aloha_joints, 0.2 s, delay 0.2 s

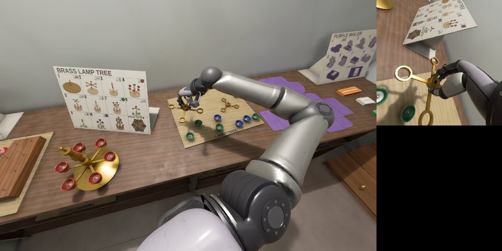R joints 126 81 62 118 -91 -59 15, 470 -238 147, 0 0 -100, 92 39 0, 21, tips 13 21 104, 20 55 105, 5 54 105, -8 35 47. Torso joints 695. Base. Head -31 54. Camera 113 -40 558, 51 -30 -81, -51 -86 0
[2.205, 1.421, 1.083, 2.062, -1.589, -1.022, 0.259, 0.26, 0.013, 0.021, 0.104, 0.020, 0.055, 0.105, 0.005, 0.054, 0.105, -0.008, 0.035, 0.047, 0.695, 0.000, 0.000, 0.000, -0.538, 0.941]

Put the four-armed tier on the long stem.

[2.265, 1.209, 1.138, 2.213, -1.552, -1.038, 0.517, 0.07, 0.014, 0.037, 0.100, 0.019, 0.048, 0.103, 0.004, 0.046, 0.102, -0.008, 0.035, 0.047, 0.695, 0.000, 0.000, 0.000, -0.537, 0.941]
